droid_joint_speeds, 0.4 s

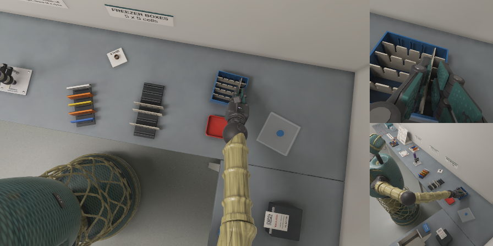R joints 112 26 41 90 45 6 74, 960 -44 869, 61 51 -61, 64 -77 0, 13. Torso joints 573. Camera 625 -120 1907, 8 10 -99, 82 -57 1

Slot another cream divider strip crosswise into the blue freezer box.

[0.16, 0.04, 0.11, 0.26, -0.01, 0.40, 0.23, 0.88, -0.003]
